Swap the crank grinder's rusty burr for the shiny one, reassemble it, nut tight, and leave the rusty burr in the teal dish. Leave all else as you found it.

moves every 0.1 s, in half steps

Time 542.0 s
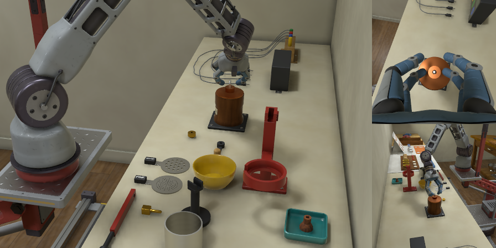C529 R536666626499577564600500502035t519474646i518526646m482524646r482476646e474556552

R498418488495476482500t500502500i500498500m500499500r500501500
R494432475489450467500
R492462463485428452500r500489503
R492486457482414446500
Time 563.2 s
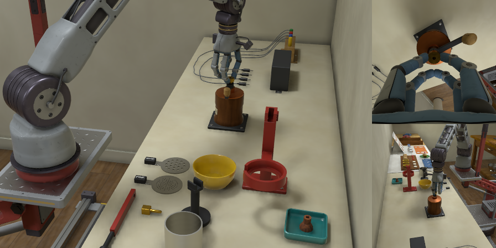C529 R533667627500600500440500420018t519484646i518518647m482505642r482495642e469562570

hold
Rt499519492i501471487m500483491r500517491
R498502500500498500500t500507498i500489497m500494498r500506498
R498500500500496500500t500499500i500500501m500500501r500500501
Ri500501500m500500499r500499500
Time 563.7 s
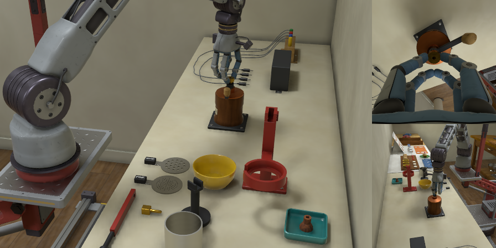C529 R533666627500600500441500420021t519482647i518519647m482506643r482494643e469562570

R498502500500494500500t500500499m500500499
R496502499500480500500t500500499i500500499m500500499r500500499
R495500495500460500500t500498499i500502499m500502499r500498499
R496500488500428500500t500494500i500505499m500509501r500491501
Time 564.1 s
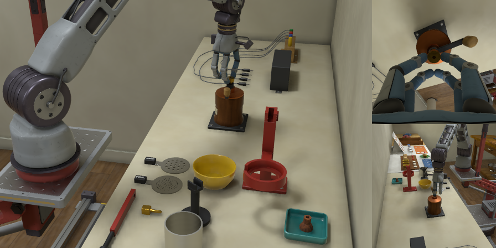C529 R532667626500600500453500412024t519480646i518521647m482507643r482492642e468562570

R498500484502398500500t500493501m500513503r500488503
R499500480502382502500t500496501i500502500m500513504r500488504
R501498480500378500500t500500501m500509503r500492503
R507500481500378500500r500495501
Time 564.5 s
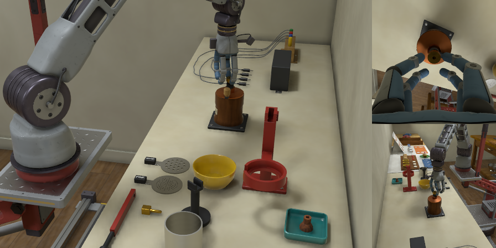C529 R532667623500600500529500404034t519475647i518524646m482521646r482480646e468560568

R510500484500378500500i500499500
R514500486500380500500m500502500r500498500
R515500490500380500500
R519500493500378502500
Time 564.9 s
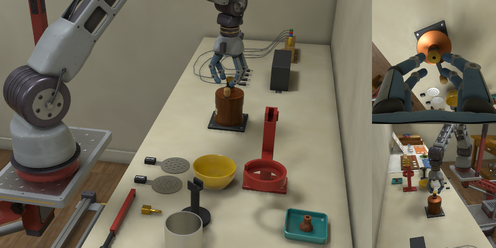C529 R534667620500600500587500450032t519476647i518524646m482523646r482477646e469560566

R520500497500378502500
R520500501500378500500
R519500505502378500500
R516500510502378500500
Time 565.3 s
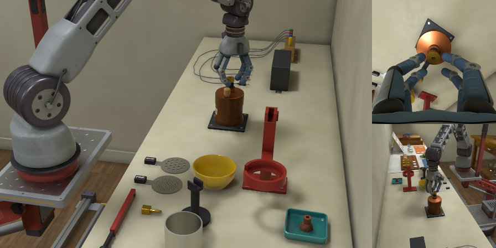C529 R538667620500600500590500544032t519476647i518524646m482524646r482477646e471562567

R514500514500378500500
R511502517500378500500
R509502519500378500500
R503498520500378500500
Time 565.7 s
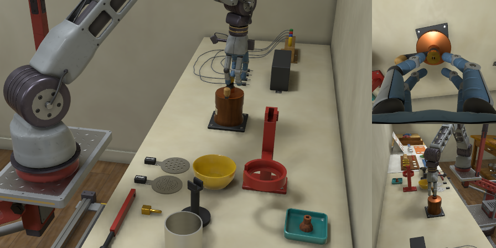C529 R541667623500600500524500597032t519476647i518524646m482524646r482477646e473565568

R499500520500378500500
R496500517500380502500
R492500517500380502500
R488500516502378500500
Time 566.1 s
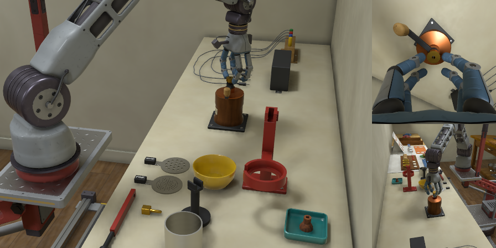C529 R540667627499600500442500581032t519476647i518524646m482524646r482477646e473567571

R484500513502378500500
R483500507500378500500
R481500505500378500500
R482498501500378500500
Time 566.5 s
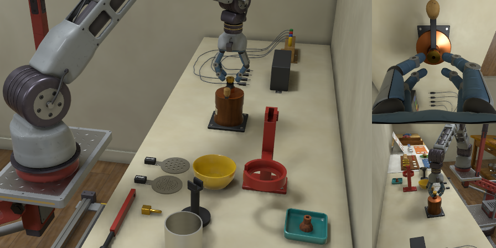C529 R536667629500600500400500508032t519476647i518524646m482524646r482477646e471565571

R481500497500386500500
R487502496500428500500
R496500499500472500500
hold
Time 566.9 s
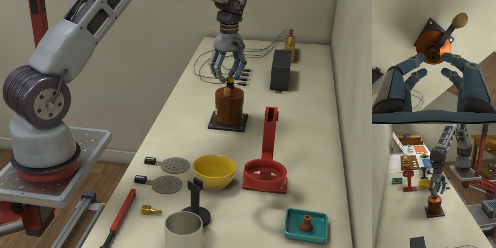C529 R534667628500600500411500455032t519476647i518524646m482524646r482477646e470564571

hold
Rt499503499i500499500m500499500r500501500
R500498500502502502500t499506499i500495500m500495500r500504500
R500498500502504502500t500506500i500492500m500492500r500508500
R500498500500504500500i500494500m500491500r500509500
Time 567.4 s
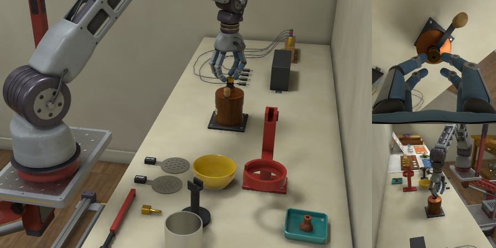C529 R534666628499600501410500456024t518480646i518520647m482520646r482480646e470564571

R500500500t500499500i500499500m500495500r500504500
R502500500500506500500m500496500r500504500
R504502501500526500500t500511497i500486495m500489496r500511496
R508500501500548500500t500520492i500473488m500477488r500523489
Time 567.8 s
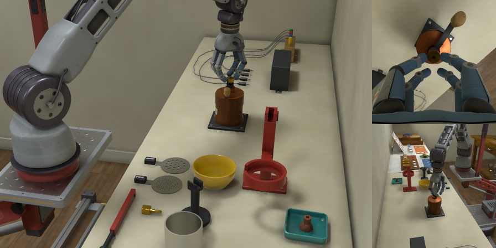C529 R534666628500600500407500464022t518481646i518519647m482512646r482487646e470564571

R512500502500578500500t500526488i500464481m500470482r500530482
R516500500500604500500m500477486r500522486
R520500497498618500500t500526488i500465481r500522487
R519500493498620500500
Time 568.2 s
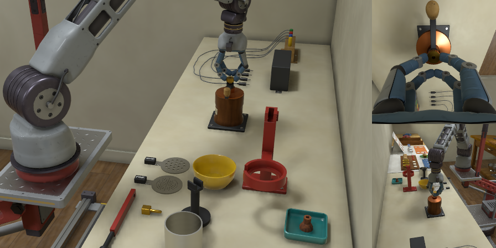C529 R537667628500600500405500530019t518483646i518517646m482505642r482495642e472566571

R517500489500622500500
R512500486500622500500
R510500484500620500500
R506500483498620500500
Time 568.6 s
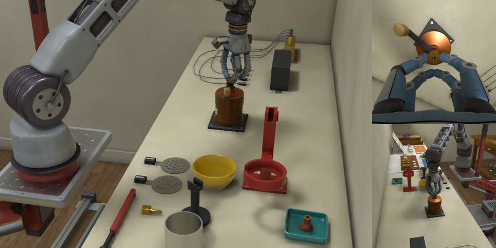C529 R540667626500600500460499592018t518483646i518517646m482505642r482495642e473566570

R501500482498620500500
R499500482500620500500
R493500483500620500500
R489500483500622500500
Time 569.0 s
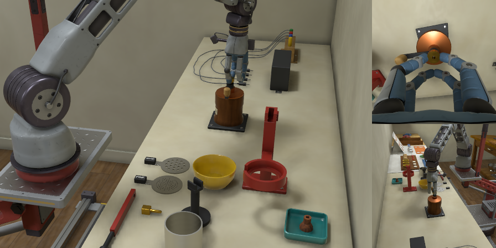C529 R540667622500600500543500590018t518483646i518517646m482505642r482495642e473564568

R488500486498622500500
R484500490498620500500
R483500494500620500500
R481500497500620500500
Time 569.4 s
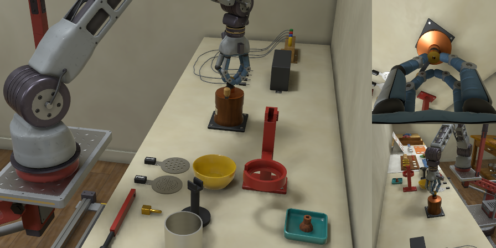C529 R537667619500600500597500526018t518483646i518517646m482505642r482495642e471561566

R480500501500620500500
R481500505498620500500
R483500509498622500500
R486500512500622500500
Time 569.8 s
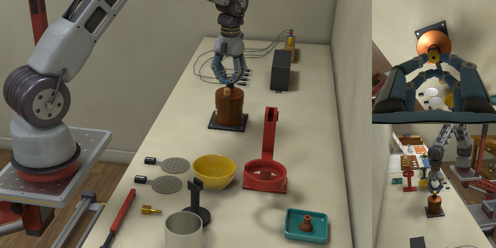C529 R534667620500600500588500453018t518483646i518517646m482505642r482495642e469560566

R488500516500620500500
R490500518500620500500
R495500519498620500500
R499500520498620500500
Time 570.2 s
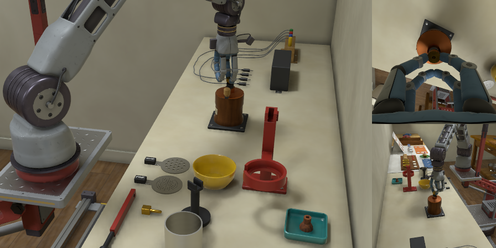C529 R531667623500600500511500401018t518483646i518518646m482505642r482495642e468560568

R505502519500620500500
R507500517500614500500
R505500509500574500500
hold
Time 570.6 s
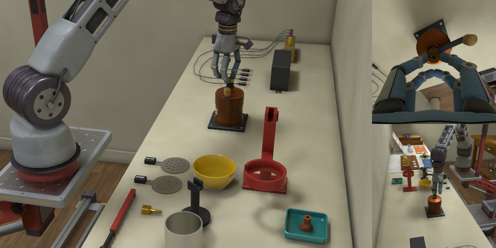C529 R532667627499600500442500419018t518483646i518518646m482505642r482495642e469562570

R500500500
R500500500500500500500
hold
Rt501520492i499472488m500483491r500517491
Rt500507498i500490497m500494498r500506498
R500500500500498500500t500499500i500499500m500500501r500500501
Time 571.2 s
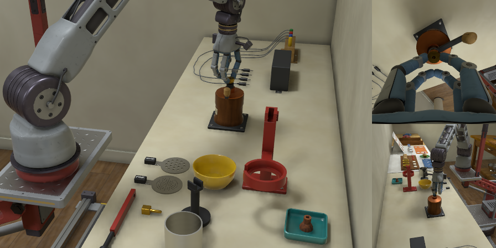C529 R532667627500600501440500420019t518483647i518518647m482505643r482494643e469562570

R500502500500496500500i500500499m500501500r500499500
R500502500500494500500t500499499i500500499
R498502498500482500500i500500499m500500499r500500499
R497500494500462500500t500497500i500502500m500502499r500498499
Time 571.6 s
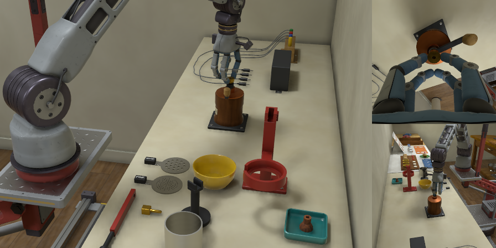C529 R532667627500600500445500416023t518481646i518520646m482507643r482493643e469562570

R496500488500428500500t500494500i500505500m500509501r500491501
R495500482500398500500i500506500m500513502r500488502
R497500480500382500500t500498500i500503500m500512503r500488503
R503500481502378500500t500501500i500500501m500509502r500492502
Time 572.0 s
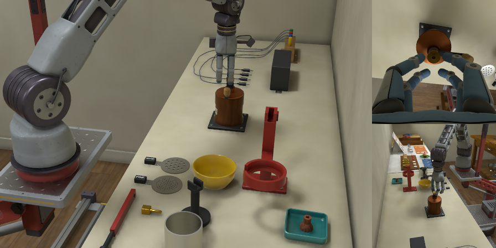C529 R531667624500600500507500400034t518475646i518525646m482518644r482482645e468560568

R508500483502378500500i500498500m500505502r500495502
R510500482500378500500r500497501
R512500486500378500500
R517500489500378500500
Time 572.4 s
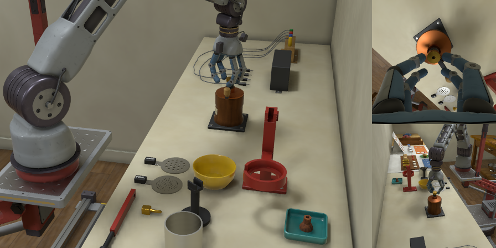C529 R533667620500600500581500441031t518477646i518524647m482523646r482477646e469560566

R519500493500380500500
R520500497500380500500
R518502501500378500500
R517500506502378500500
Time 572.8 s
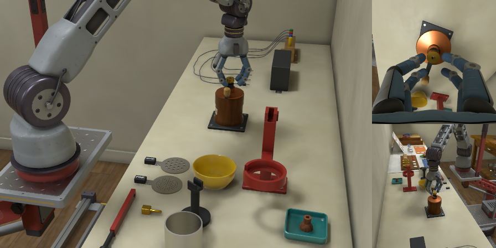C529 R537667619500600500597500523031t518477646i518523646m482523646r482477646e471561566

R516500510500378502500
R516498514500378500500
R513500516500378500500
R507500517502378500500
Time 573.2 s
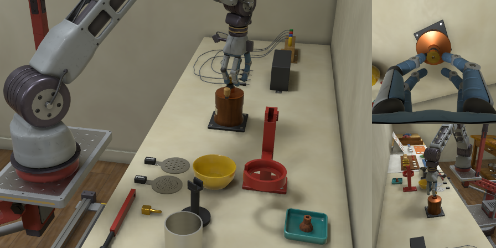C529 R540667622500600500545500589031t518477646i518523646m482523646r482477646e473564568

R503502520502378500500
R499500520500378500500
R497500519500378500500
R492500517500380500500
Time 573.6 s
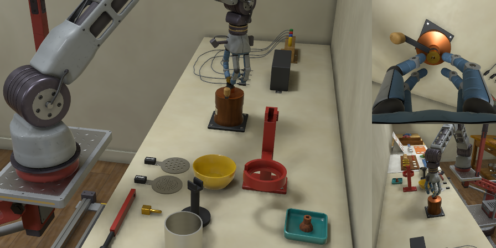C529 R540667626500600500460500592031t518477646i518523646m482523646r482477646e473566570

R488500514502380500500
R484500513500378500500
R483498509500378500500
R481498505500378500500
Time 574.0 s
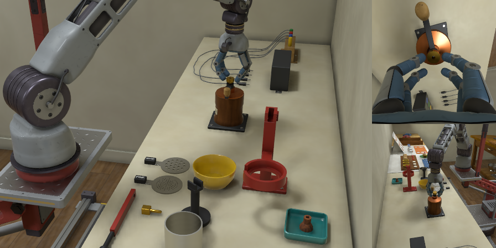C529 R538667628500600500408500540031t518477646i518523646m482523646r482477646e472566571

R482500499502378500500
R481502497502386500500
R490500498500426500500
hold
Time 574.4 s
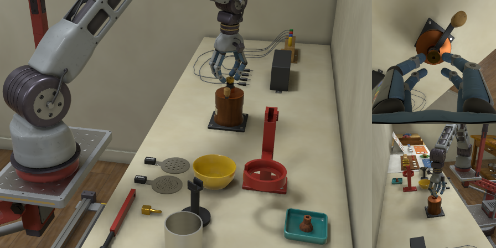C529 R534667628500600500410500457031t518477646i518523646m482523646r482477646e470564571

R500500500
hold
Rt500501500i500499500m500499500r500501500
Rt500505500i500495500m500495500r500504500
R500500500500502500500t500508500i500492500m500492500r500508500
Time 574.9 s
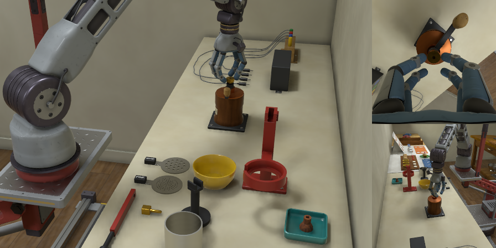C529 R534667628500600500410500456026t518479646i518521646m482521646r482479646e470564571

R500500500500504500500t500504500i500495500m500495500r500504500
R500500500500504500500t500499500i500499500m500495500r500504500
R500500500500504500500i500501499m500496500r500504500
R500500500500506500500t500511497i500486495m500488496r500512496
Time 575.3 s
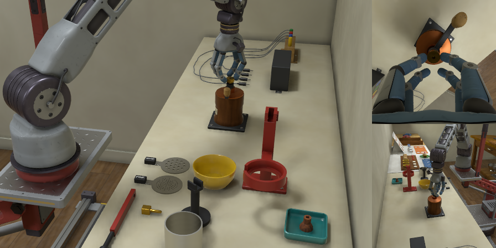C529 R534667628500600500409500458024t518480647i518520646m482514646r482485646e470564571

R504500501500524500500t500520492i500473488m500476488r500524489
R509500503500548500500t500526487i500464481m500470481r500530482
R512500502500580500500m500478486r500522486
R516500500500604500500t501525488m500478487r500522487
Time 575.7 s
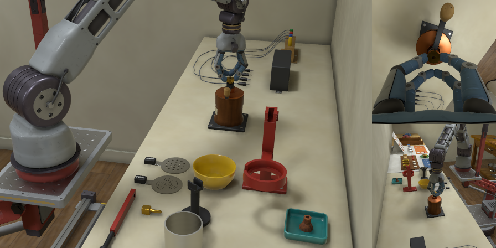C529 R536667629500600500400500499018t518483646i518517646m482505642r482495642e471565571

R518500497500616500500
R517500493498620500500
R515500490498622500500
R512500486500622500500
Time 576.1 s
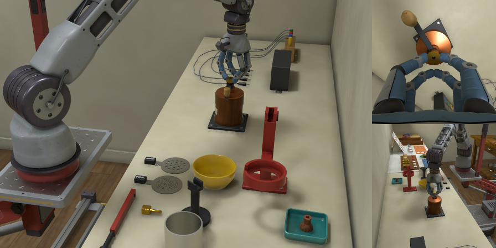C529 R540667627500600500434500575018t519483646i518517646m482505642r482495642e473566571

R510498482500620500500
R505498481500620500500
R501500482500620500500
R497500482500622500500
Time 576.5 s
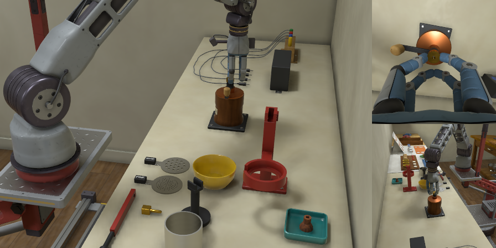C529 R541667623500600500513500599018t519483646i518517646m482505642r482495642e473565569

R493500483498622500500
R489500483498620500500
R486500486500620500500
R482500490500620500500
